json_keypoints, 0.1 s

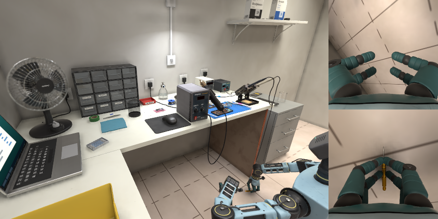R 460 -212 25, 0 0 -100, -97 25 0, 0, tips 18 -4 130, 19 6 129, -19 12 130, -19 -9 131. L 403 204 245, 34 -23 -91, -80 44 -41, 29, tips 19 22 109, 19 -22 109, -19 -22 109, -19 22 109. Base. Camera -143 908 1214, 83 -41 -39, -45 -89 -2
{"right": {"points": [459.1, -212.0, 145.0, 469.3, -214.0, 25.0, 449.9, -209.0, 25.0], "thumb": [18.3, -4.4, 129.6], "index": [18.6, 5.9, 129.4], "middle": [-18.6, 12.4, 130.3], "ring": [-18.6, -8.9, 130.9]}, "left": {"points": [362.5, 230.7, 354.7, 383.8, 214.2, 235.3, 422.8, 192.9, 255.1], "thumb": [18.5, 22.5, 109.1], "index": [18.6, -22.4, 109.1], "middle": [-18.6, -22.0, 109.3], "ring": [-18.6, 22.0, 109.3]}, "base": [0.0, 0.0, 0.000]}

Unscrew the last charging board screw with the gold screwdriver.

{"right": {"points": [459.5, -212.2, 149.6, 469.4, -214.2, 29.6, 450.0, -209.2, 29.6], "thumb": [18.3, 1.2, 127.1], "index": [18.6, -4.2, 124.4], "middle": [-18.6, 0.0, 125.3], "ring": [-18.6, 5.7, 123.8]}, "left": {"points": [362.5, 230.7, 354.5, 383.6, 214.3, 235.0, 422.9, 192.9, 254.9], "thumb": [18.5, 22.5, 109.0], "index": [18.6, -22.9, 108.8], "middle": [-18.6, -21.9, 109.3], "ring": [-18.6, 21.9, 109.3]}, "base": [0.2, 0.0, 0.000]}
